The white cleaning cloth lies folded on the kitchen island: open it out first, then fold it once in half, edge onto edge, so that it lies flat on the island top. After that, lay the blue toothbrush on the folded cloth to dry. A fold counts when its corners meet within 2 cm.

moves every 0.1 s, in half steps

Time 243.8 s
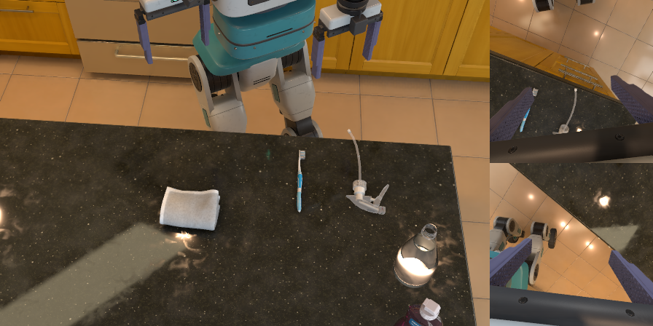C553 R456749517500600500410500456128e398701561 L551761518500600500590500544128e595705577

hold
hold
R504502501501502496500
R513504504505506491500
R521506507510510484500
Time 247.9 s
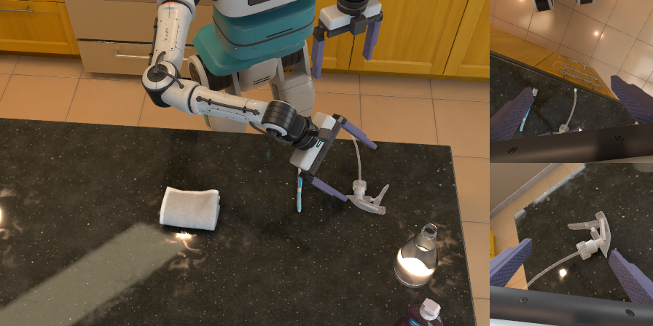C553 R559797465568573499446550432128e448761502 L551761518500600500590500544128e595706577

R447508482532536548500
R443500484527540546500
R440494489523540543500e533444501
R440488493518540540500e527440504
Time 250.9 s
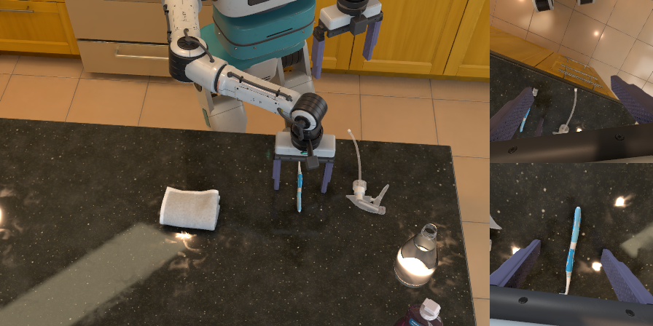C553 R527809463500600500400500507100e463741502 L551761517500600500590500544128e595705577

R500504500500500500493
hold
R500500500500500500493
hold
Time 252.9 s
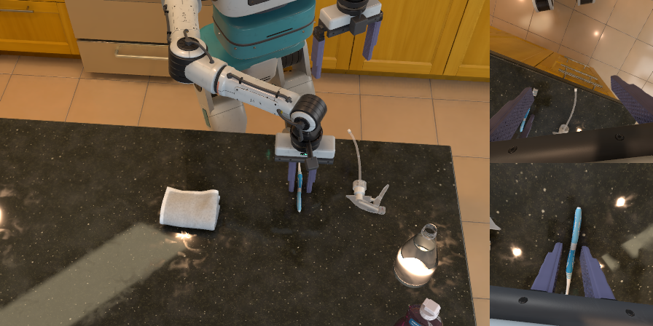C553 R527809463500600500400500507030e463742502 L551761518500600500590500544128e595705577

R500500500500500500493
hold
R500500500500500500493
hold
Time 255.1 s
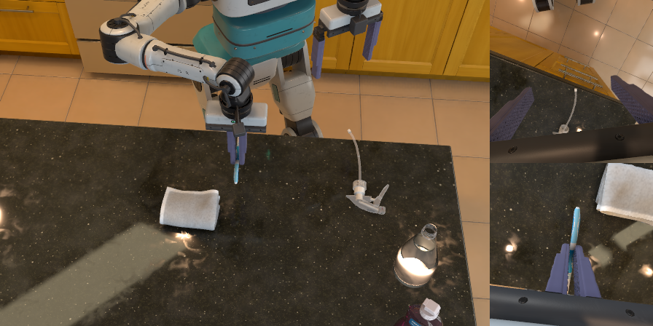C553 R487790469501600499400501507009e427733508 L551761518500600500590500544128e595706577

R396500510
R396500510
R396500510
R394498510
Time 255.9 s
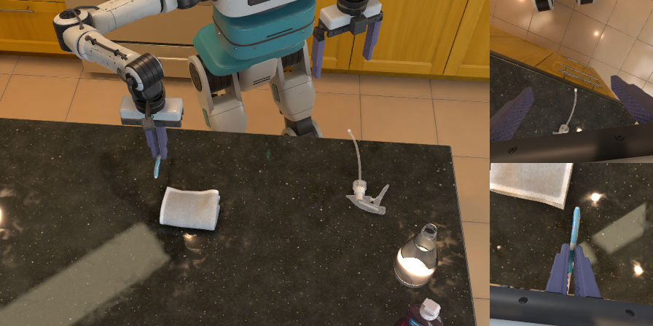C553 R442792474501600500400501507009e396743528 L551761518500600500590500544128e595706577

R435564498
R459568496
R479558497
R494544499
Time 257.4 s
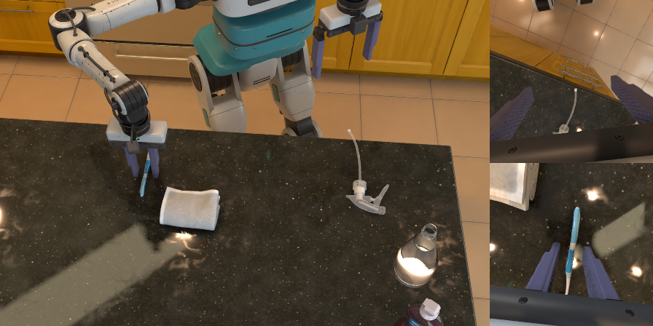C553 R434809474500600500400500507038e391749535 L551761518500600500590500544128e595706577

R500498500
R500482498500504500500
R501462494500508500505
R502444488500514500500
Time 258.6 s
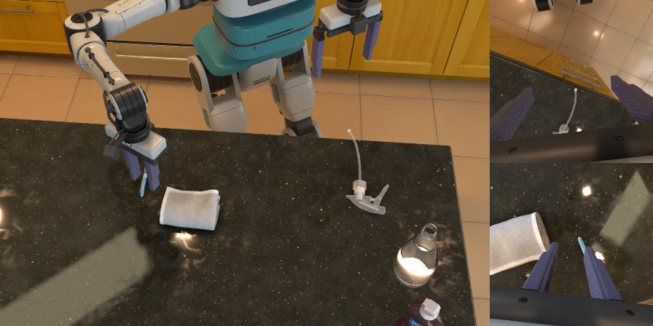C553 R438792456500600501416500554043e404740521 L551761518500600500590500544128e595706578

R511498454498536500500e538494470
R511498454500536500500e542492471
R511496452500534500500e546490473
R511496452498534500500e548490472
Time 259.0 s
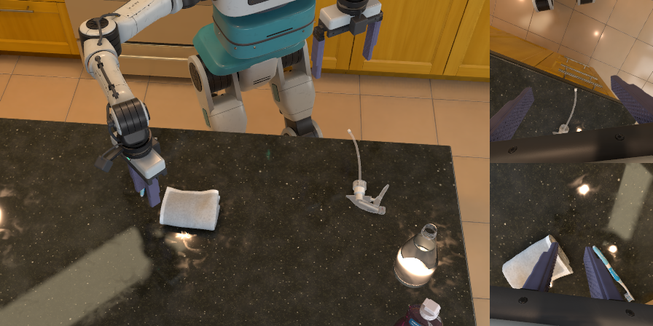C553 R440792444500600501436499577043e414738514 L551761518500600500590500544128e595705577

R509498452498534500500e553492474
R510498458498532500500
R509498466498526500500
R505498479498514500500
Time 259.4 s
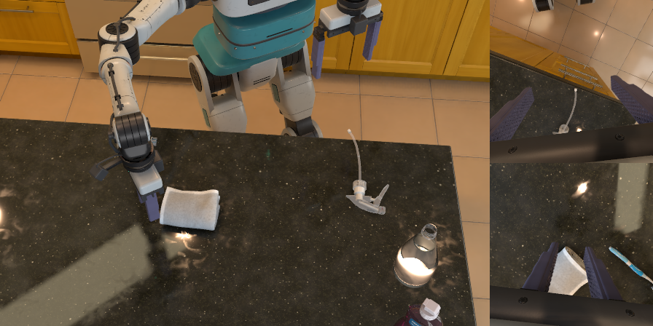C553 R442791436500600501455500589043e425737508 L551761517500600500590500544128e595705577

hold
hold
hold
R502516500 L500500500500492500460
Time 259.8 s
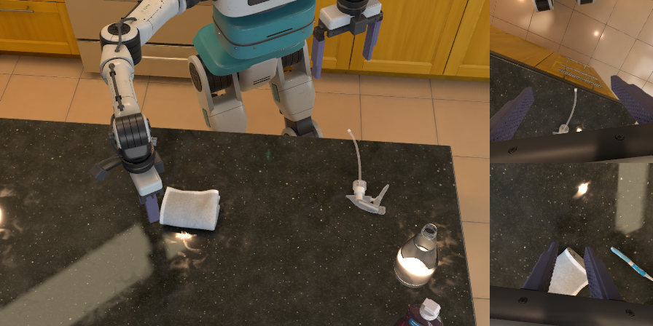C553 R442791436500600500455500589043e426736508 L551761518500600500589500545128e595705577

R502536500 L500500500500482500460
R502552502 L500502498500474500460
R502562502 L500502498500466500500
R507562503 L500500500500462500460
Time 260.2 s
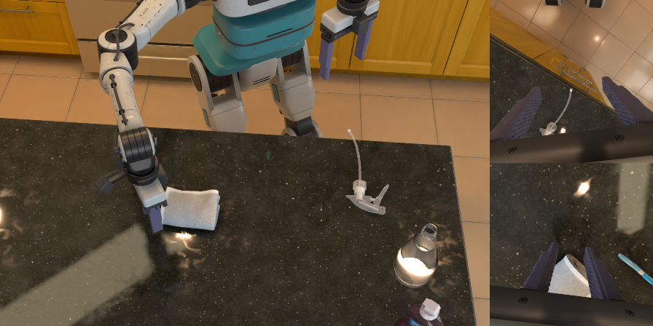C553 R443803436500600500455500589043e424741508 L551762517500600500577500563090e595705578

R511554506 L500500500500464500460
R520530511 L502502498500464500460
R531510516e494494503 L502502498500462500460
R541500520e496492503 L500500500500462500460e493488507
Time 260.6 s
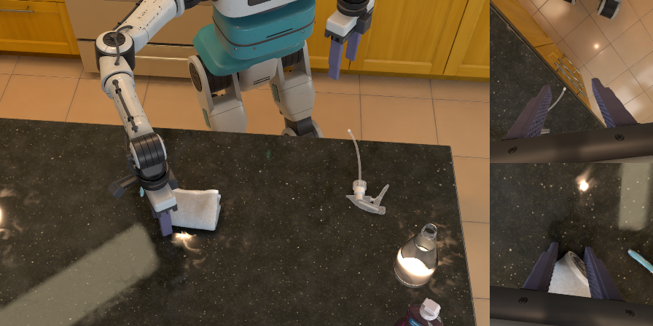C553 R448809438500600500455500589043e422743509 L552762517500600500556500583056e594704578

R546498525e496496501 L500500500500464500460
R549500527 L500500498500464500478
R549500527 L502502498500464500500
R550500525 L502502500500464500500
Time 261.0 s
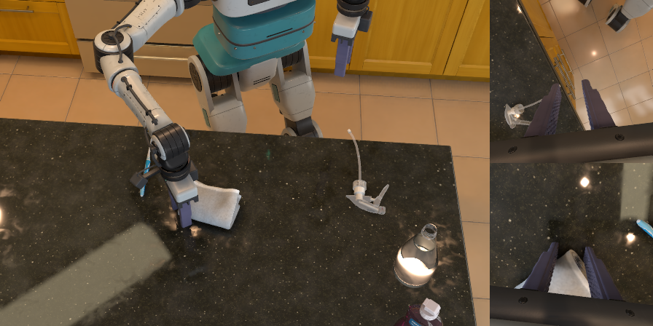C553 R459809444500600500455500589043e421743509 L552762517500600500531500595027e592702579

R548500525 L502502500500464500500
R542500522 L500502498500470500500
R533500515 L500500498498480500500
R518500509 L500500500498490500500
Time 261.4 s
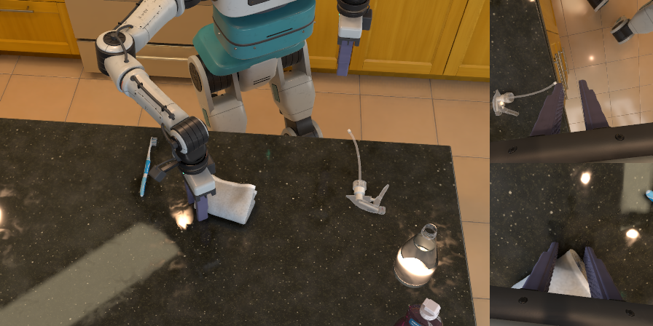C553 R467809448500600500455500589043e422743509 L552762517500600500512500599026e592701580

R507500503
hold
R500500500
R502500500500500500523 L500500500500498500500
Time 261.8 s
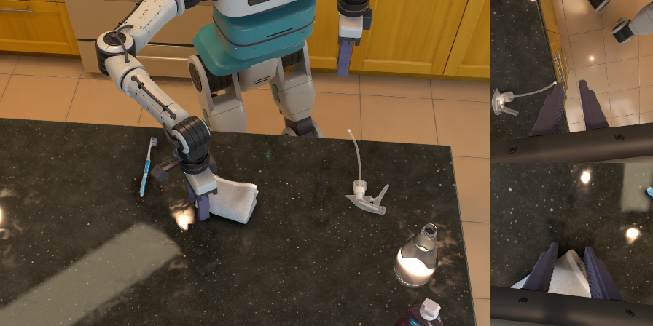C553 R468809448500600500455500589043e423743508 L552762517500600500511500599026e592701580

R514500500500492500500 L500500500500492500500
R531500501500482500500 L500500500500484500500
R541500504500478500500 L502502500500474500500
R546500507500476500500 L502502502500466500500e493490505
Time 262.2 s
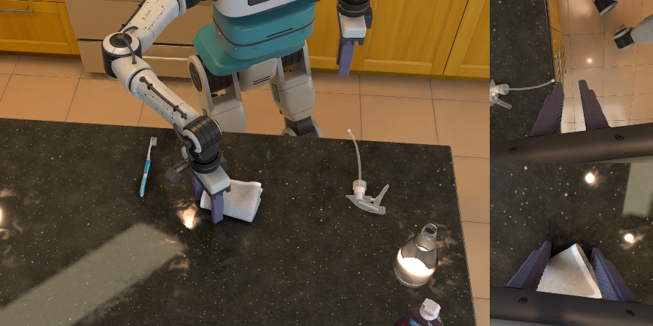C553 R475809449500600500444500583066e426743507 L552763517500600500496500600026e592700580

R550500513500478500500e529492490 L500502502500464500500
R555500518500480500500 L500502500500464500500
R556500524500482500500 L500502500500462502500
R559500527500486500500 L502502500500462500500
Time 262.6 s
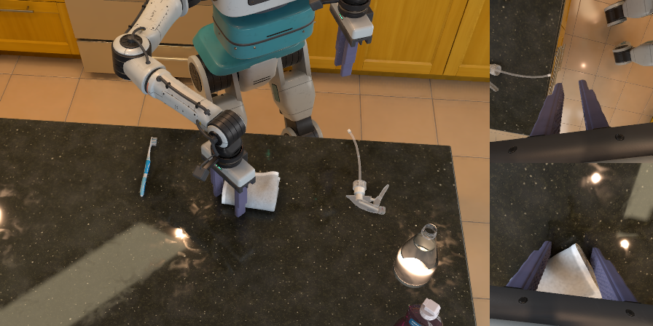C553 R487809453500600500432500573066e432742505 L552763517500600500467500595026e590698582

R559500531500492500500 L502502502500464500500
R560500535 L500500502500464500500
R560500537e528492496 L502500500500462500500e489490508
R562500537500498500500 L500502500500462500500
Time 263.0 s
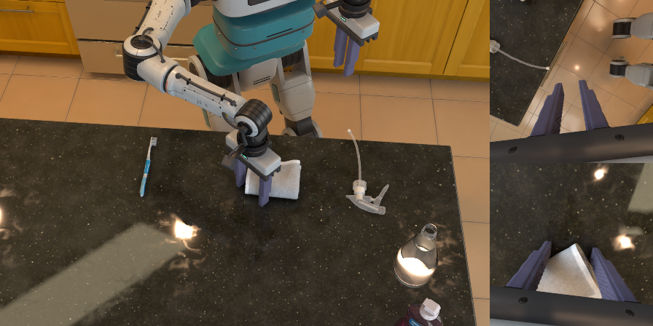C553 R500809460499600500430500572066e438741504 L552763517500600500442500581026e589696583

R560500537 L500502502500464500500
R562500537 L502502500500464500500
R562500537 L502502500500464500500
R558500536502498498500 L500502500500464500500
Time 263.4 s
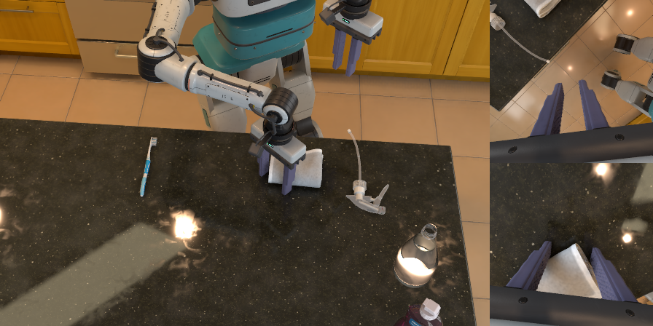C553 R514809468499600500430500571066e446741502 L553764517500600500422500562026e587695584

R549500529 L500502502500470500500
R538500523e524490500 L500500502500480500500
R520500511e514494500 L500500500500490500500
Re506500499
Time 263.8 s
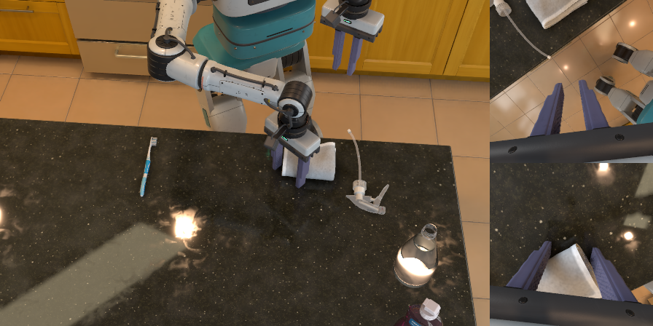C553 R521809472500600500429500571066e452740502 L553764517500600500414500551026e587694584

hold
hold
hold
R483496493496496501500 L500500500498498500500
R465492483494490501497 L500502498496494501500
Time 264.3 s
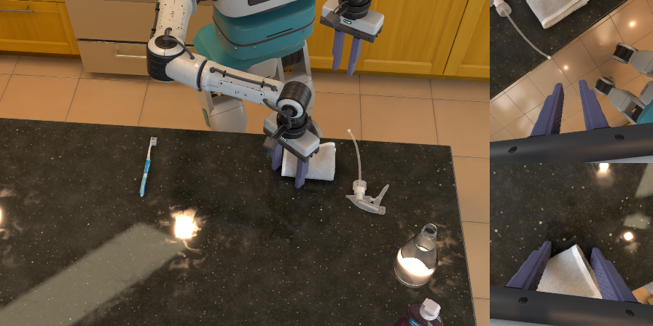C553 R519809472500600499428500570066e450740502 L553764517500600500414500551026e587694584

R453484481490480500500 L495504497494490501500
R449476484486474498500 L491508491494490503500
R452472489484472498500 L488510488494490503500e492496499
R459472496482470501500 L487512484494490503500
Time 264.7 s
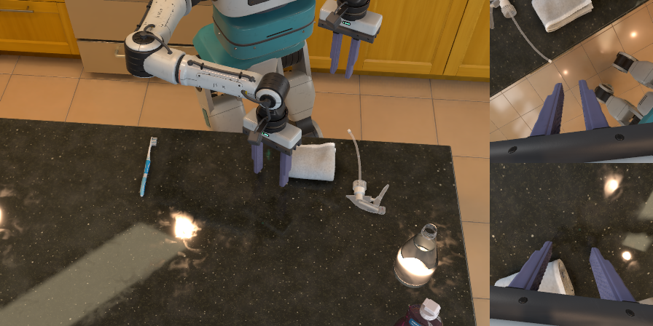C553 R509804468502599489417507556063e438738504 L551766515499600495410501544026e586693585

R461470498482468501500 L485512484494490501500
R463470498484470500500 L486514486494492501500
R463470498484470500500 L485514484494492501500
R464472499484470500497 L485514484494490503500
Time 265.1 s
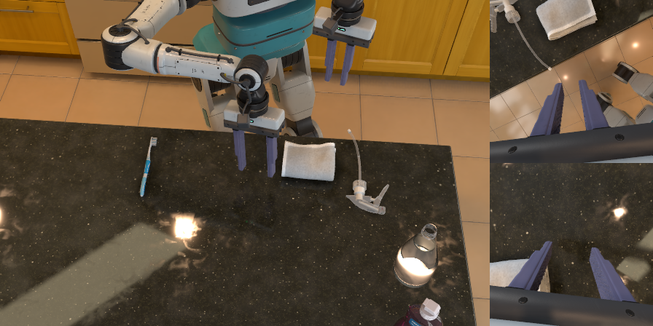C553 R501798468505597478408513536063e426737508 L548768512498600492408502539026e584693584

R464474501482470499500e443496527 L483514482494490503500
R464476503482470499500 L483516480494492501500
R466478505484470500500 L483516478494492501500
R469480507484472500500 L481518479494492503500
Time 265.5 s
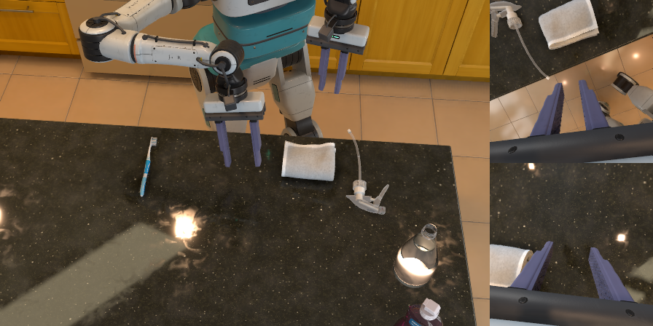C553 R494793469512593466402517511060e413737515 L545771508498599487405502532026e582694582

R471482508484470498500 L481520479494492503500
R471482510484470498497 L478520477494492501500
R474484512484470498500 L476520475494492501500
R474486514482470501500 L478520473496492501500
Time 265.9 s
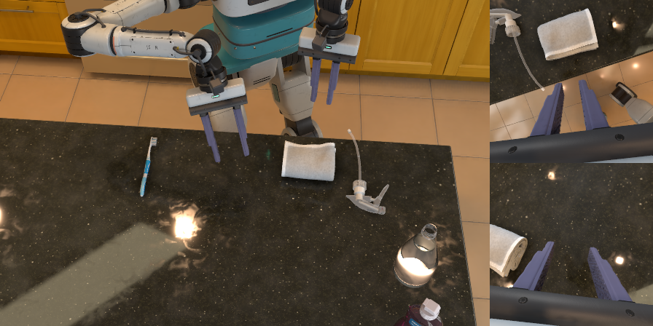C553 R486788471523588458403517483057e401741523 L539776503497598483403502525026e578696579

R476488516482470501500 L478522473496490501500
R476488516484470498500 L476522473494490503500
R476488518484470498500 L476522473494492503500
R476490518482470501500 L476522473494492501500e489522479
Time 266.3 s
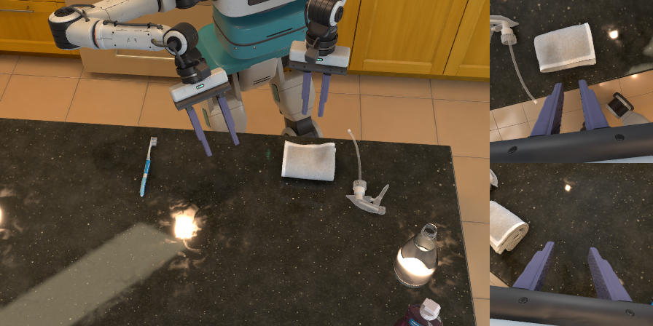C553 R481785475534581452410513459057e391747535 L534781497497598480402501518026e573699574

R476490518482470501500 L476522473494492501500e494526477
R478490515484472498500 L478520475494494503500e499528478
R487494510490482500500 L486512486496496501500e513530480
R496498503 L495504495e528534482
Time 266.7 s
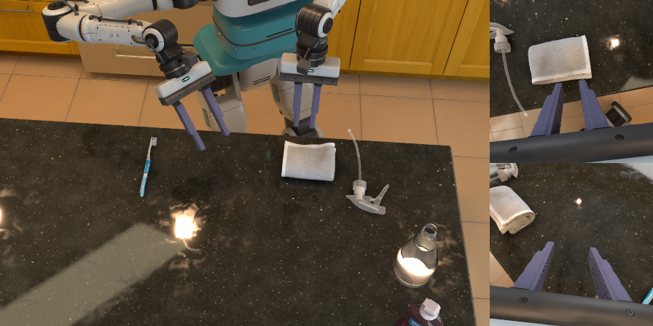C553 R477783478543575450419508442057e384752546 L529785492498597476401501514026e573706569

Le534536483
Le534538483
Le532542483
Le528546484
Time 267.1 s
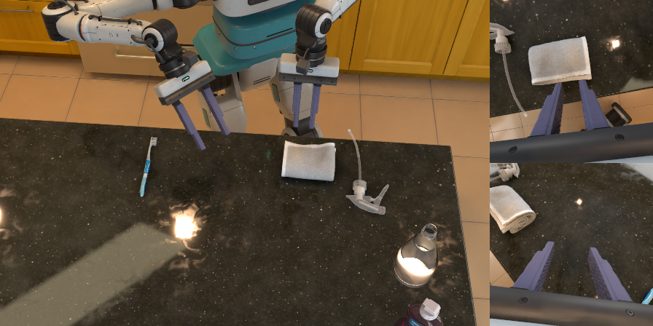C553 R477783478543575450419507441057e384751546 L529785492498597476401501513026e580714565

R495498505496494499497 L495506495500498500500e513546482
R483492511490482500500 L485516482496494503500e495534483
R476490516486474500500 L476522477494494501500e479522485
R478490515486474498500 L476520477496494501500
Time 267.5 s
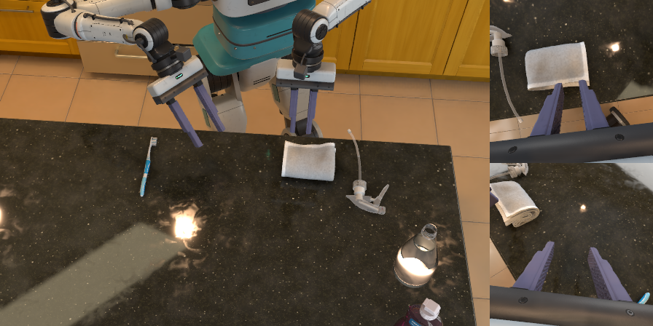C553 R474782480549572451427503432056e381755553 L527788489498596474401500510026e580722562

R485492510490480498500 L483514482496494501500
R495496505
R500500502498498500500
hold
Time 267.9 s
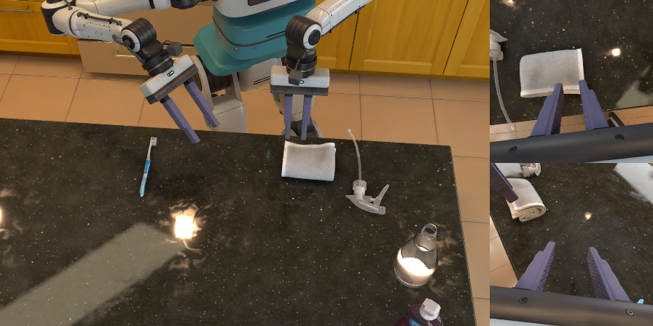C553 R472781482554569452433500426054e380757559 L525790487498596472400500507026e577723561

hold
R500500500
hold
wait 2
L499512496500502500500
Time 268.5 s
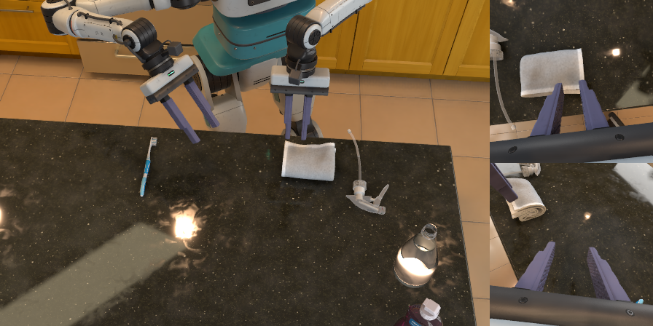C553 R472781482554569452433500426054e380757559 L525790487498596472400500508026e577723561

L501526494
L501536494500502500500
L499538494500504500500
L499534494
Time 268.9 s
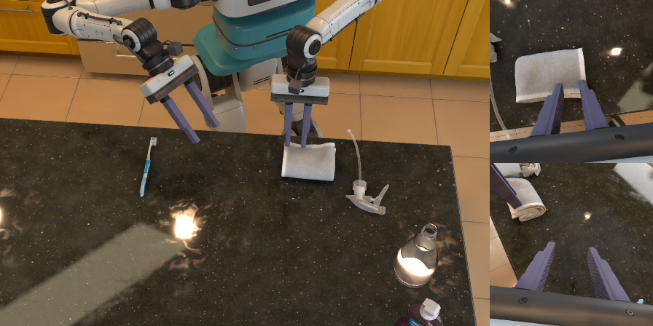C553 R472781482554569452433500426054e380757559 L525797486498596472400500510026e577727559

L499526496
L502514498
hold
L500500500
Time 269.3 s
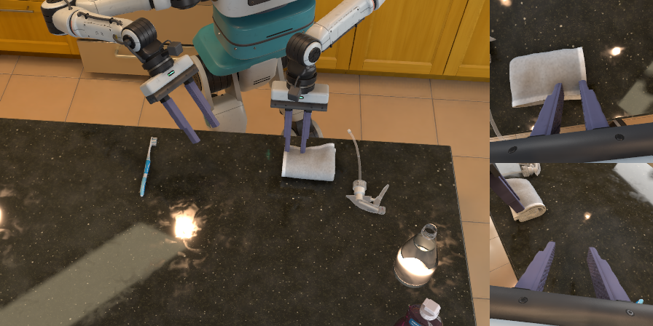C553 R472781482554569452433500426054e380757559 L525800485497596472401500510026e577729559

L500500500500502500494
hold
hold
hold
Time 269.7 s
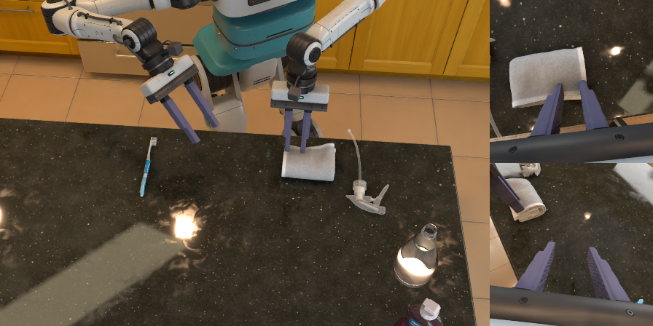C553 R472781482554569452433500426054e380757559 L525800485497596472401500511020e577729559

hold
L500500500500500500494
hold
L500500500500500500495
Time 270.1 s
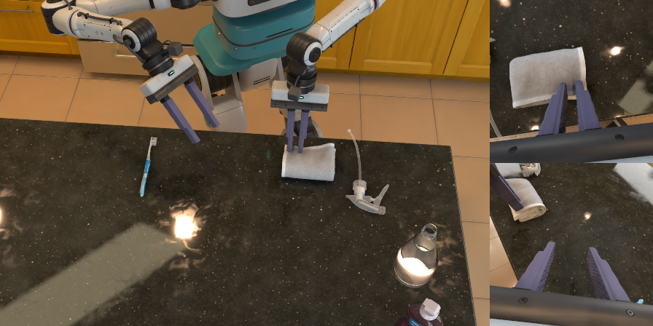C553 R472781482554569452433500426054e380757559 L525800485497596472401500511009e577729559

hold
L500500500500500500497
hold
L500500500500500500497
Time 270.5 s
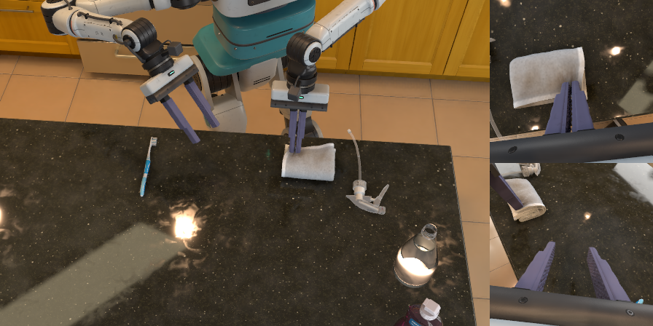C553 R472781482554569452433500426054e380757559 L525800485497596472401500511003e577729559

hold
hold
L500500500500500500504
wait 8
L500484498496500501500
L500464498492500501500
L500442498486500502500
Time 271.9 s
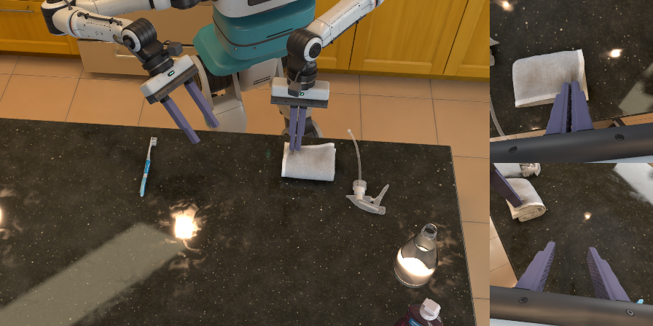C553 R472781482554569452433500426054e380757559 L525796485497595469401500511003e579726560

L499426496482502503500
L497418496480502503500
L497414494480502503500
L499412494478502503500
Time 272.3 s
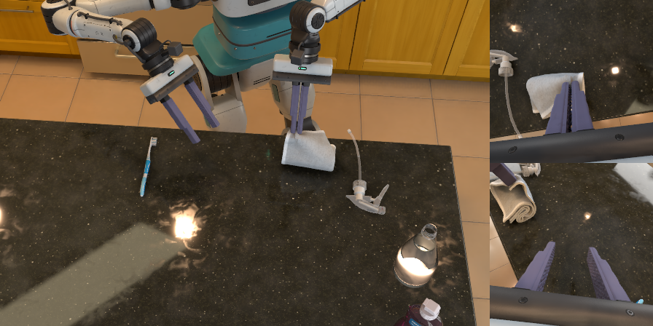C553 R472781482554569452433500426054e380757559 L524779484494590456401499512003e583717565

L499414494478504503500
L497414492478504503500
L497416490478502501500
L496418488478502501500
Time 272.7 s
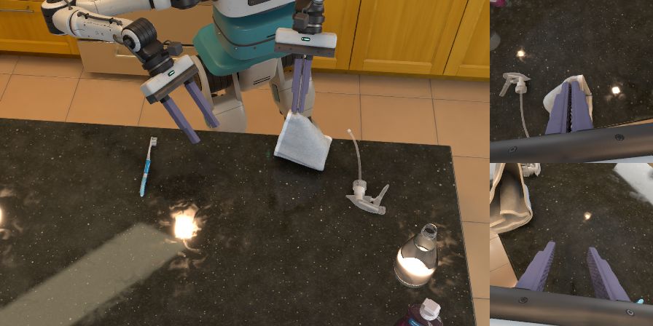C553 R472781482554569452433500426054e380757559 L524760482491581442401500515003e587710570

L496420486478502503500
L496420486476502504500e506470523
L496422486476502504500
L496424486478502503500
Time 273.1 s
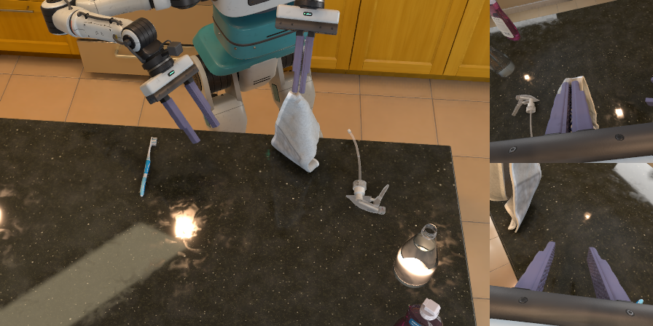C553 R472781482554569452433500426054e380757559 L523742479488569429401500516003e588704575

L496430484478502503500
L496444488482502503500
L497462492488502502500
L499482496
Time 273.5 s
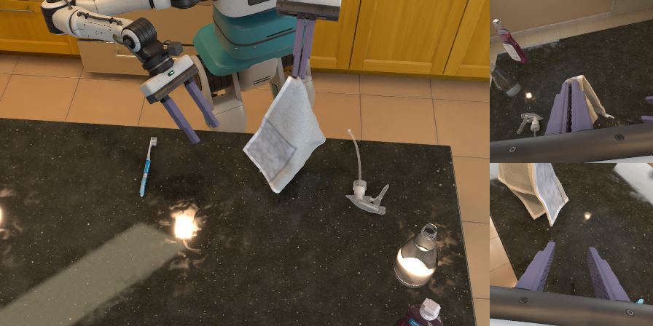C553 R472781482554569452433500426054e380757559 L522730477486559421402500518003e589701578

L500494498498500500500
hold
hold
hold
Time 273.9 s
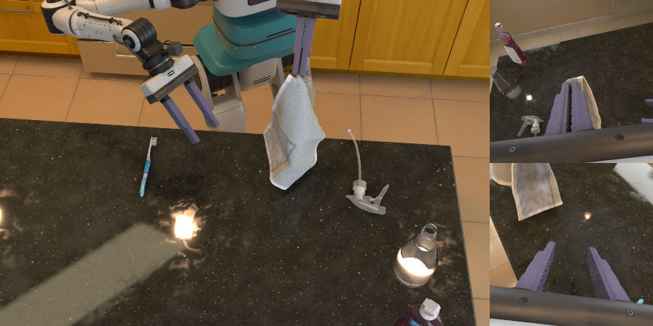C553 R472781482554569452433500426054e380757559 L522729477486559420402500517003e589701578

L500502500
hold
hold
hold
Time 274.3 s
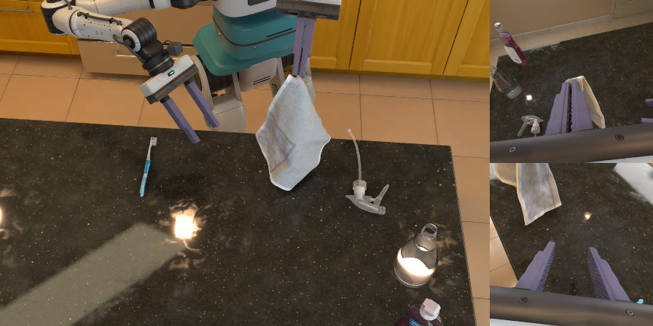C553 R472781482554569452433500426054e380757559 L522729477486559420402500517003e589701578

hold
hold
hold
hold
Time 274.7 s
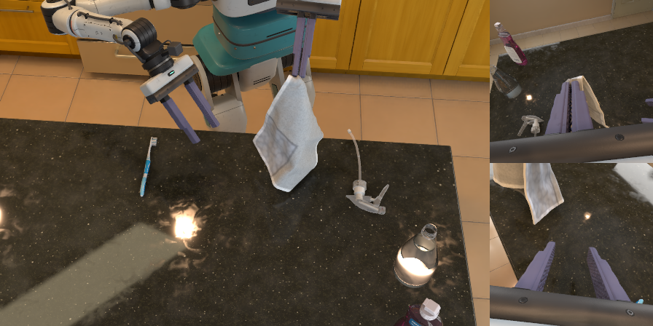C553 R472781482554569452433500426054e380757559 L522729477486559420402500517003e589701578

hold
hold
hold
hold
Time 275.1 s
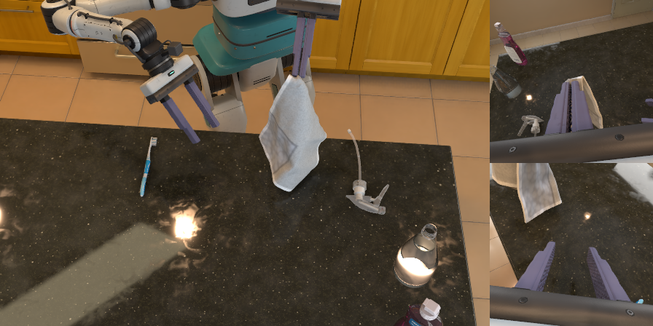C553 R472781482554569452433500426054e380757559 L522729477486559420402500517003e589701578

hold
hold
hold
hold
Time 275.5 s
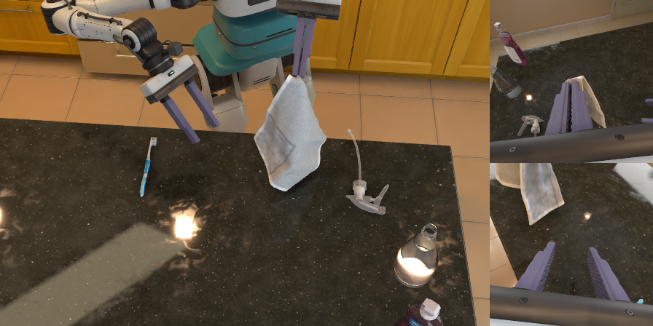C553 R472781482554569452433500426054e380757559 L522729477486559420402500517003e589701578

hold
hold
hold
hold
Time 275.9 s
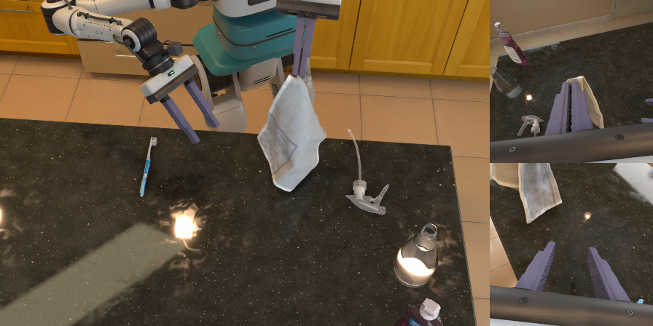C553 R472781482554569452433500426054e380757559 L522729477486559420402500517003e589701578

hold
hold
hold
hold
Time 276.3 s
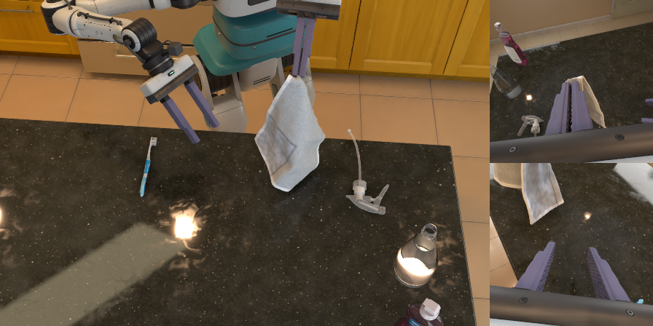C553 R472781482554569452433500426054e380757559 L522729477486559420402500517003e589701578

hold
hold
hold
hold
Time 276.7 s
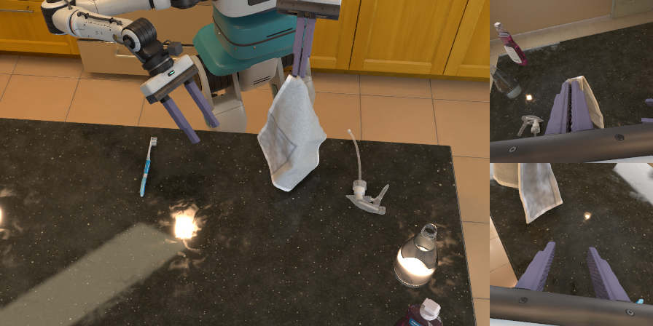C553 R472781482554569452433500426054e380757559 L522729477486559420402500517003e589701578

hold
hold
hold
hold
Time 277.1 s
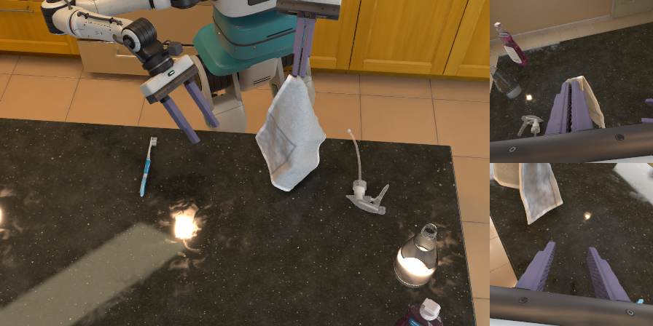C553 R472781482554569452433500426054e380757559 L522729477486559420402500517003e589701578

hold
hold
hold
hold
